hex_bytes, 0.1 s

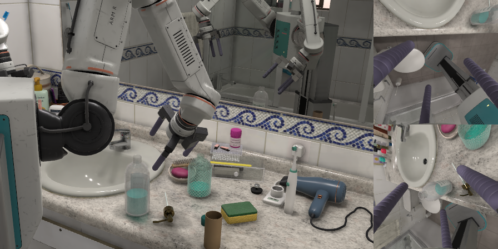R -45 483 1161, -37 77 52, 92 22 32, 115. L -487 413 1228, 27 95 -15, 92 -30 -26, 116. Camera 1551, 1 33 95, 100 -4 0

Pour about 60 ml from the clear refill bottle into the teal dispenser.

7947CC8368538778B7016800800800800800800000
